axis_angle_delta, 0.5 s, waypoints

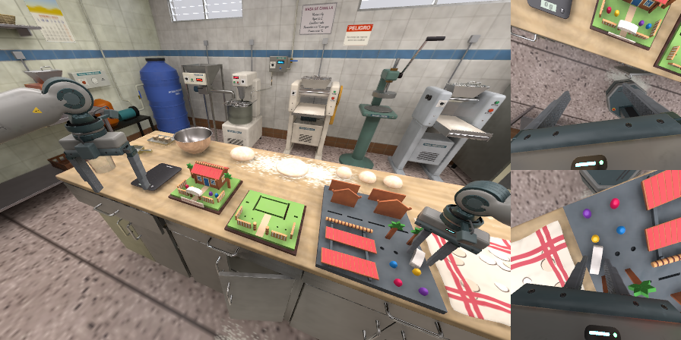R 387 -571 46, 0 0 -100, 81 59 0, 40. L 575 364 253, 0 0 -100, 0 -100 0, 128. Base. Camera 142 -9 593, 81 -7 -58, -9 -100 0

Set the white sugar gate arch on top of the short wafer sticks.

right position: 0.0 0.0 -0.4; rotation: -0.10 -0.99 0.13 0.1; gripper: 1.8
left position: 0.0 0.0 0.0; rotation: -0.60 -0.80 0.02 0.1
base: 0.0 0.0 0.0
